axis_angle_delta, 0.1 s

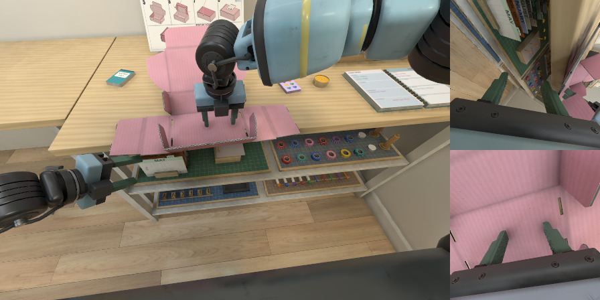R 587 -34 817, 18 0 -98, 1 -100 0, 64. L 486 206 759, 55 -55 -62, 44 -43 78, 60. Base. Camera 228 -8 1162, 59 -7 -80, -11 -99 0

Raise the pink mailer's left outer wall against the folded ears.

right position: 0.0 -0.1 -0.4; rotation: -0.20 0.79 0.58 0.2; gripper: 6.4
left position: 0.3 -0.4 3.2; rotation: -0.69 -0.73 0.00 2.5; gripper: 6.0
base: 0.0 0.0 0.0
